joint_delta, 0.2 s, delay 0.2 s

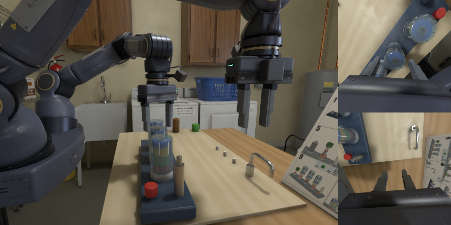R joints -9 43 -40 62 7 75 74, 571 -362 203, 0 0 -100, 100 -9 0, 36. L joints -18 65 48 77 -56 79 -167, 424 -139 152, 0 0 -100, -90 -44 0, 73. Torso joints 572. Base. Camera 315 -646 280, 27 95 -17, 96 -27 0

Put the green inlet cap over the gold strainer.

R500504501495501501503500 L495433509413563614575500 B500500500
